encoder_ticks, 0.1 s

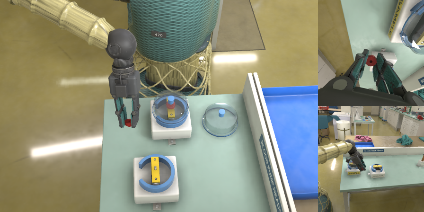R joints 129 32 68 117 96 63 -100, 681 12 140, 41 15 -90, -8 99 12, 24. Torso joints 438. Camera 1302 242 1065, -59 -13 -80, -21 98 0
3514,2414,2820,3385,3135,2769,915,24,438

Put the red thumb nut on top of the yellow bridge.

3487,2359,2844,3288,3157,2776,713,0,438
